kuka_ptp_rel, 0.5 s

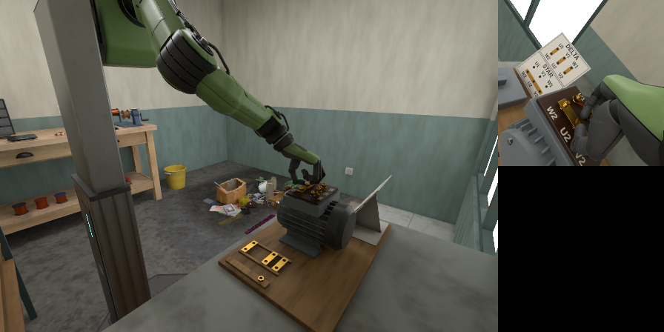R joints -31 53 97 -60 90, 298 -547 191, -2 -15 -99, 49 -86 11, 3, tips 17 34 106, 18 60 108, 6 44 74, -10 40 66. Torso joints 944. Base. Camera -271 -861 469, 68 66 -32, 70 -72 -1

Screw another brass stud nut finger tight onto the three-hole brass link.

PTP_REL {A1 -4.79, A2 4.22, A3 -0.89, A4 12.51, A5 -12.03}
GRIP(0.0)
SET_thumb({thumb_x 1.0, thumb_y 0.9, thumb_z -2.1})
SET_index({index_x 1.4, index_y -2.9, index_z -1.7})
SET_middle({middle_x 0.1, middle_y 0.0, middle_z -2.6})
SET_ring({ring_x 0.0, ring_y 0.0, ring_z -3.1})
